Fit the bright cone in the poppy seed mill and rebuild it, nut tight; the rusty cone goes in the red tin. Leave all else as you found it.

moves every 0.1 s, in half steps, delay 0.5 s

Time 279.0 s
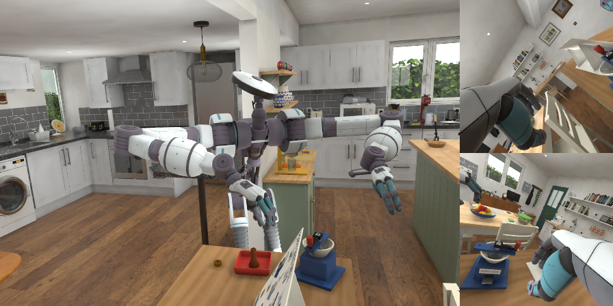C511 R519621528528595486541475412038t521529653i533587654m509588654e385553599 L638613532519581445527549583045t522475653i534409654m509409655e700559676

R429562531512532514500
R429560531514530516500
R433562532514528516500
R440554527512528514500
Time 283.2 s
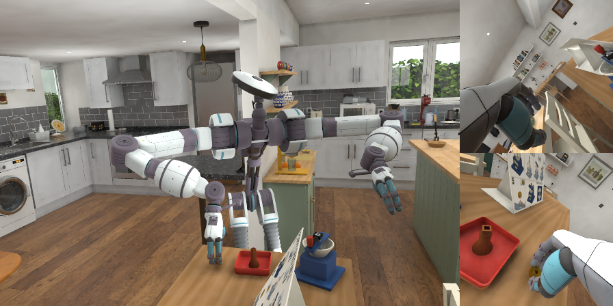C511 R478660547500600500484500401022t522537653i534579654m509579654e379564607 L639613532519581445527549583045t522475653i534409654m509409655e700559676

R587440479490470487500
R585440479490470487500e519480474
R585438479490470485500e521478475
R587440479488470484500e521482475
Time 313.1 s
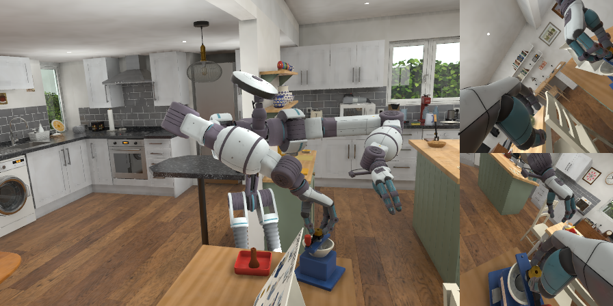C511 R569626524500600499599500517024t520536653i534580654m508580654e450530563 L639613532519581445527549583045t522475653i534409654m509409655e700558676

R504500501501390504500t501496501m501504501
R502500502499390504500e621506497
R502500502499390506500
R502498500497390506500
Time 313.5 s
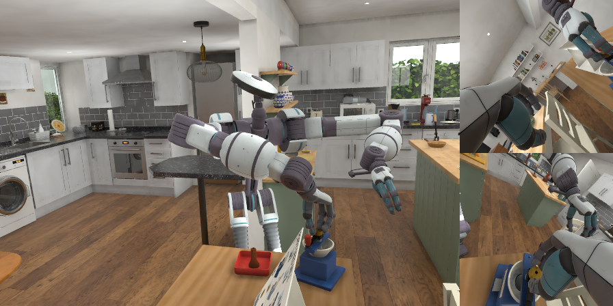C511 R569626524501600498571500570028t521534652i534583654m508582654e463544558 L638613532520582445527549583045t522475653i534409654m509409655e700558676

R502500500497390506500
R502500500497390506500
R502500502497390506500e541468511
R502498502498390504500
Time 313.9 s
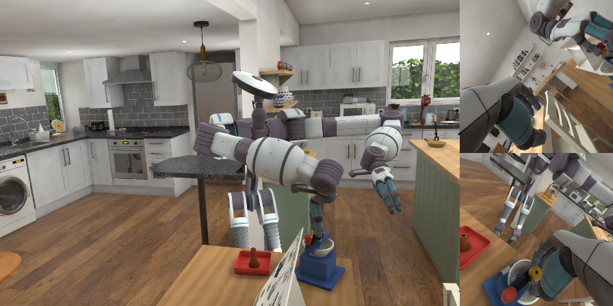C511 R569626524503600500497500600038t521529653i534587654m509588655e486548556 L639614532519582445527549583045t522475653i534409654m509409655e700558676

R500496502498392504500e499452510
R500498502498392504500
R500500500498390502500
R500500500498390502500e453452506
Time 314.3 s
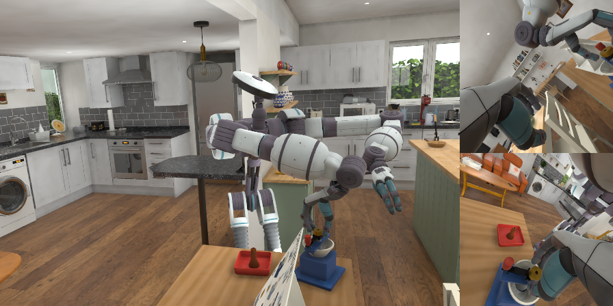C511 R570626524502600500425501566038t521529653i534587654m509588655e498544558 L639613532519582445527549583045t522475653i534409654m509409655e700559676

R498500500498390502500
R498498500500390500500
R498498502500390498500e408468506
R498500502498390498500
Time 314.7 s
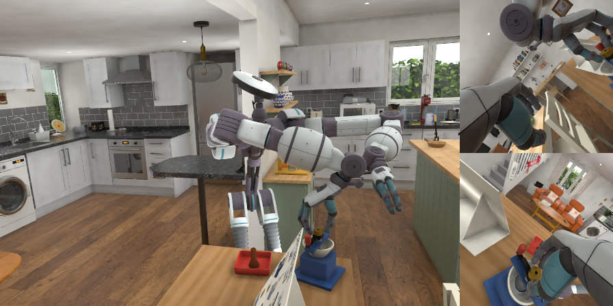C511 R570626525500600500400501490038t521529653i534587654m509588655e494535560 L639613532519581445527549583045t522475653i534409654m509409655e700558676

R498500502498390498500
R498500502500390498500e386500512
R496498499500392498500
R498498500501404496500e405506516
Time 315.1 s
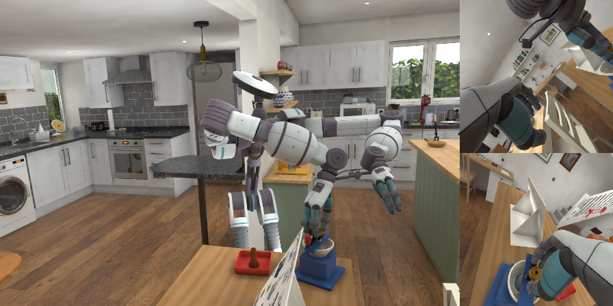C511 R570626524499600500448500415038t521529653i534587654m509588655e479527561 L639613532519581445527549583045t522475653i534409654m509409655e700558676

R498500500501418496500
R498500500502428496500e458490515
R500498500502454496500
R500496498501482496500
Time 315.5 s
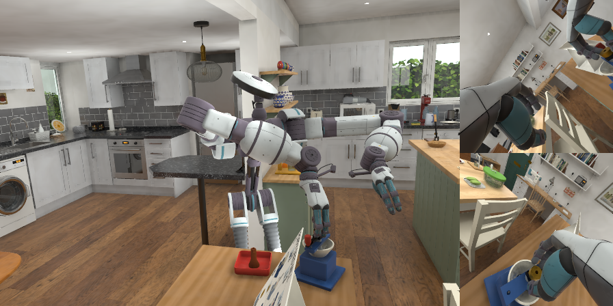C511 R570626525498600499517500401038t521529653i534587654m509588655e457526563 L639613532519581445527549583045t522475653i534409654m509409655e700558676

R500500500500496498500
hold
Rt500502500m500498500
Rt500506500i499497501m500494500
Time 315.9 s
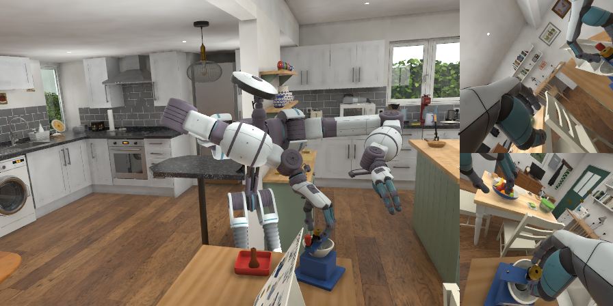C511 R569626524499600499568500427038t521529653i534587654m509588655e448524566 L638613532519581445527549583045t522475653i534409654m509409655e700559676

R500500500500502500500t500509500i499493501m500491500
Rt500505500i500490500m500494500
Rt500504500i500494500m500494500
R502498500t500504499i500497499m499497499
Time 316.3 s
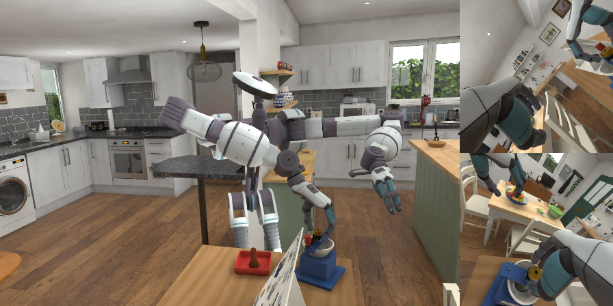C511 R569626524500600499571499430037t521529653i534587654m509587655e447524566 L639613532519581445527549583045t522475653i534409654m509409655e700559676

R502498500500506500500t501515496i499492498m499493497
R500500500500534500500t503526491i498487495m499488494e501526490
R500500500500568500500t504530489i498485495m499487494
R502500500500590500500t504530489i497484495m499486494
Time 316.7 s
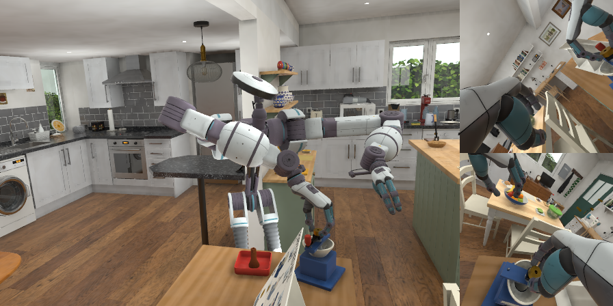C511 R569626524500600499571499429024t521535654i534580655m509579655e447524566 L639613532519581445527549583045t522475653i534409654m509409655e700559676

R504498501498600502500
R504498499498606502500
R502498498498608502500m500487495e612496488
R502498498500606502500
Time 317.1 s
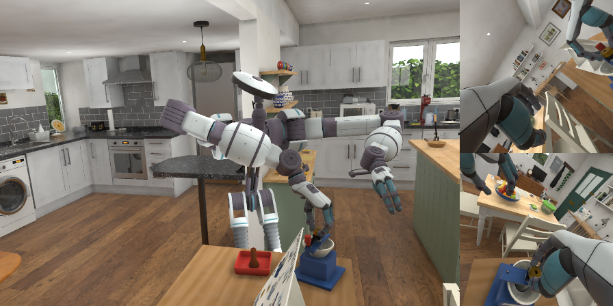C511 R569626524500600500550500414020t521538653i534579655m509577654e449528564 L638613532519581445527549583045t522475653i534409654m509409655e700559676

R502498498499606504500
R502498498499606504500e603516497
R502498498500606502500e595512502
R502498498500608502500
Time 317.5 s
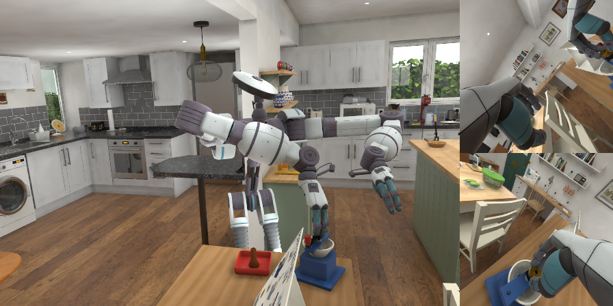C511 R569626525502600500476500403020t520537653i534579655m508577654e468528561 L639613532519581445527549583045t522475653i534409654m509409655e700559676

R500498498502608502500
R501498496502606502500e549546496
R499498496500606500500
R498498498500606500500t506530490
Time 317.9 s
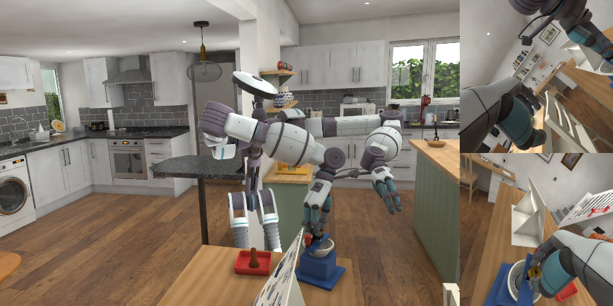C511 R570626525501600499414501449020t520537653i534579655m509577654e488531560 L639613532519581445527549583045t522475653i534409654m509409655e700558676

R498498498502606500500e501536494
R498500498502606498500
R496500498500606498500
R496500498500606498500
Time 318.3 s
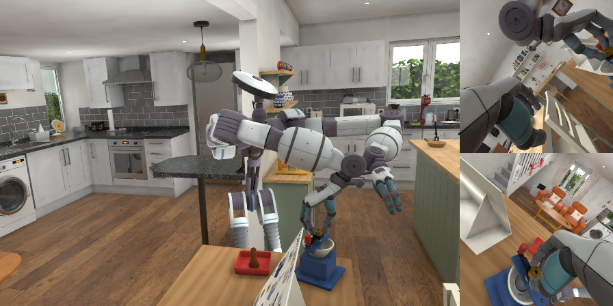C511 R570626525501600499404501527020t520537653i534579655m509577654e498541559 L639613532519581445527549583045t522475653i534409654m509409655e700558676

R496500498500608498500e422506492
R496500499501608496500
R496500499501608496500e385504497
R498498500501608496500
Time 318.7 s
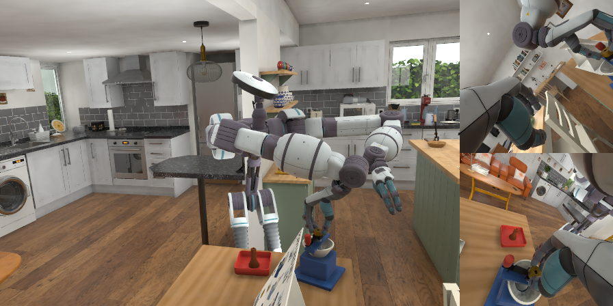C511 R570626524500600499451501587020t521537653i534579655m509577654e495548557 L639613532519581445527549583045t522475653i534409654m509409655e700559676

R498498500501606494500
R500498500501580494500t513530489
R498498502501538494500
R500498500501512496500t518529490
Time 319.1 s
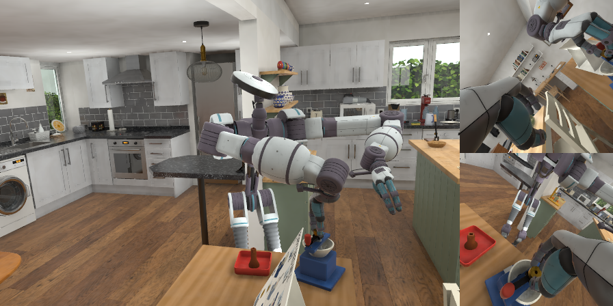C511 R569626524499600498538502593020t517537653i534577655m509578654e476548556 L639613532519581445527549583045t522475653i534409654m509409655e700558676

hold
Rt518527491i497487495
Rt509513497i498494498m500494498
Rt498500500i499500500m500499500
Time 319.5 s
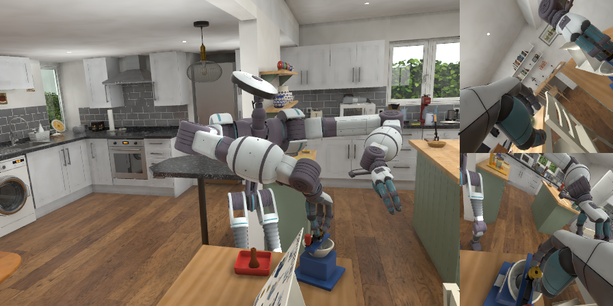C511 R569626524500600499574501567018t512538652i535577654m509578654e460546558 L638613532519581445527549583045t522475653i534409654m509409655e700559676

Ri500501500m500501500
Rt496500499i500501500
Ri500501500m500501499
Rt499500499i500501500m500501499
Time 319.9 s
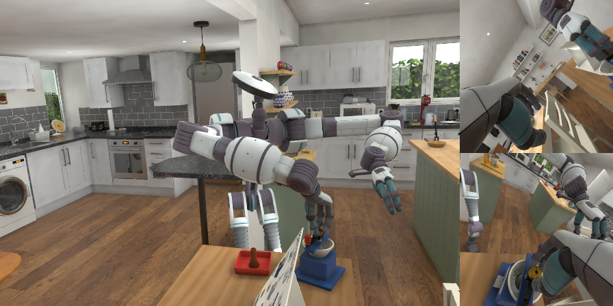C511 R569626524500600500575500567019t517538653i535577654m509578655e459546558 L638613532519581445527549583045t522475653i534409654m509409655e700558676

Rt500496500i500505500m500505500
Rt505492500i499509499m500509500
R500496500t508489501i499512500m500510500
R500490500t507493501i499507500m500506500
R500480500t504497501
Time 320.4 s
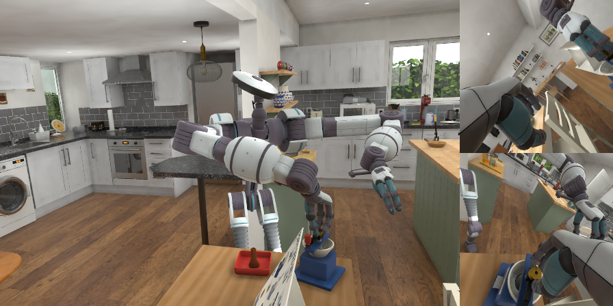C511 R569626524500600499575500566024t512535652i535580655m509580654e458546558 L639613532519581445527549583045t522475653i534409654m509409655e700558676

R500468500
R500458500t501501500i500499500
R500450502
R488452502498496498500
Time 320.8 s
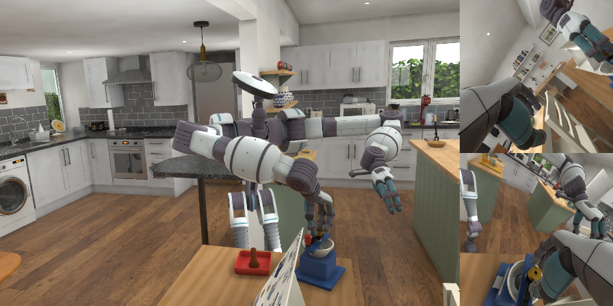C511 R570625524501600499575500566045t519526653i534591654m509590654e458545558 L639613532519581445527549583045t522475653i534409654m509409655e700558676

R469462506493490495500
R446478511489484491500
R428490513487478488500e423496520
R417498516486474486500
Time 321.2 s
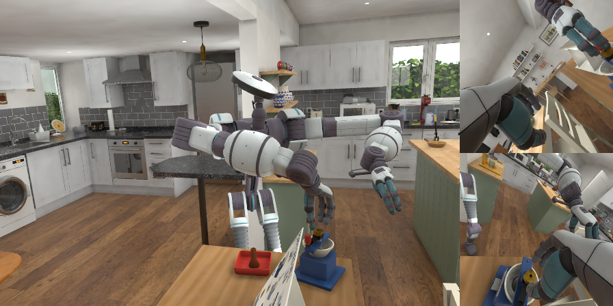C511 R569616524501600499575500566044t521526653i534590654m509590654e458541559 L639613532519581445527549583045t522475653i534409654m509409655e700558676

R415500515484472486500
R417498516484472486500
R417500516486474486500
R417500516486474486500
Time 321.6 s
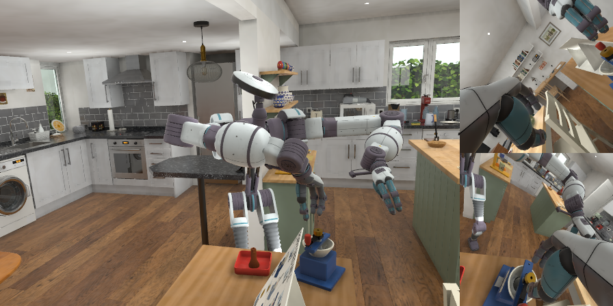C511 R559610526508599492567501574044t521526653i534590654m509590654e445539562 L639614532519581445527549583045t522475653i534409654m509409655e700559676

R415500515486474486500e420514542
R415500515486474486500
R418500514484472486500
R422502514485474488500
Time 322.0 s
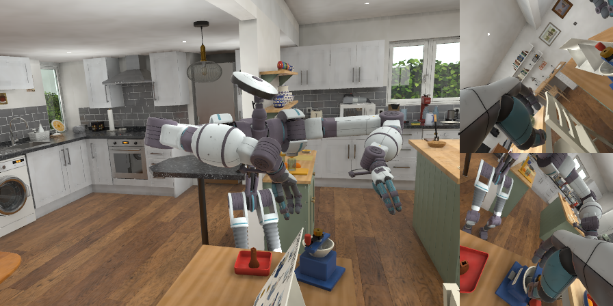C511 R542610529522596482551505586044t521526653i534590654m509590654e425542569 L639613532519581445527549583045t522475653i534409654m509409655e700559676

R428500511487476488500
R442500509489482491500
R457502507493486493500
R475500503496492498500
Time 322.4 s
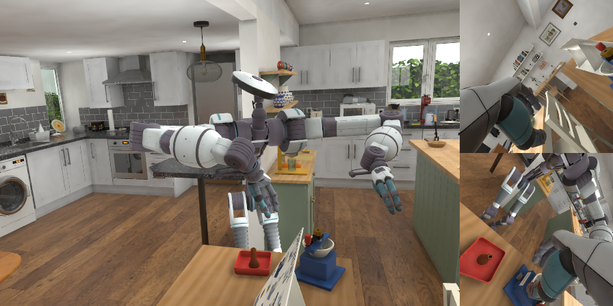C511 R524610532537590476534511593044t521526653i534590654m509590654e407547580 L639613532519581445527549583045t522475653i534409654m509409655e700559676

R492500501
hold
R502500500500500500500
R500500500
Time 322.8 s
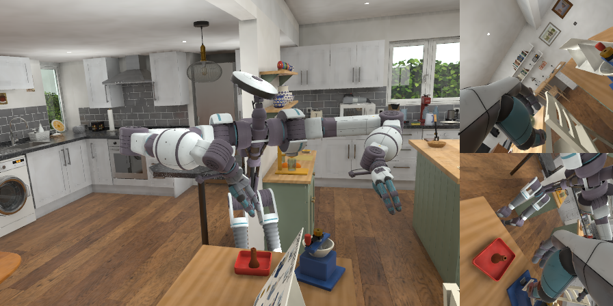C511 R511610534547584474521518596044t521526653i534590654m509590654e396551588 L638613532519581445527549583045t522475653i534409654m509409655e700559676

hold
hold
hold
hold
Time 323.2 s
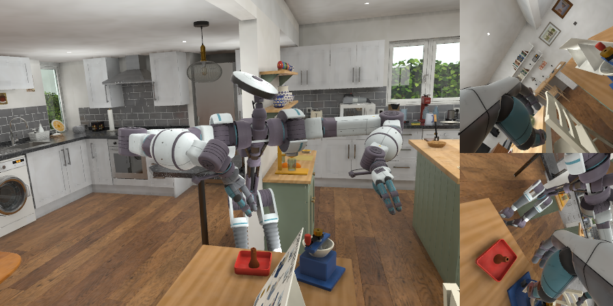C511 R510610534548584474520518596044t521526653i534590654m509590654e395551589 L639613532519581445527549583045t522475653i534409654m509409655e700559676

hold
hold
hold
hold
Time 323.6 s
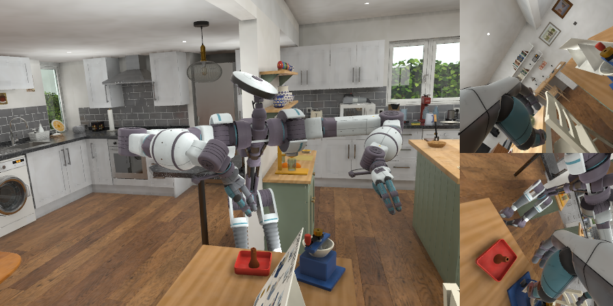C511 R510610534548584474520518596044t521526653i534590654m509590654e395551589 L639613532519581445527549583045t522475653i534409654m509409655e700559676

hold
hold
hold
hold
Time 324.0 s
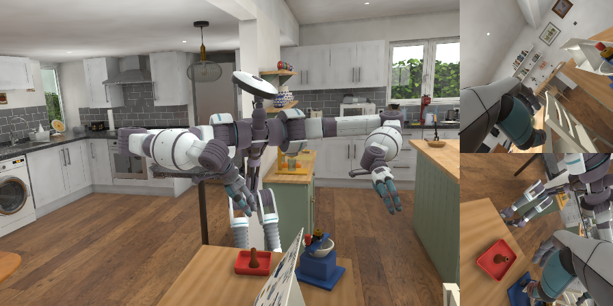C511 R510610534548584474520518596044t521526653i534590654m509590654e395551589 L639613532519581445527549583045t522475653i534409654m509409655e700559676

hold
hold
hold
hold
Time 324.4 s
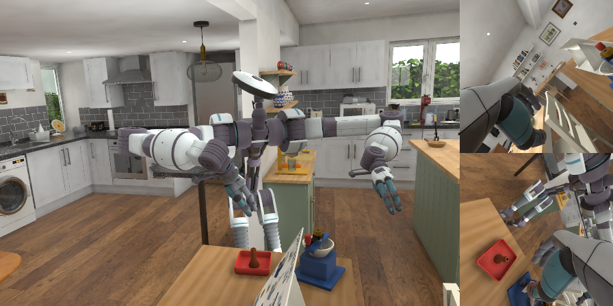C511 R510610534548584474520518596044t521526653i534590654m509590654e395551589 L639613532519581445527549583045t522475653i534409654m509409655e700559676

done
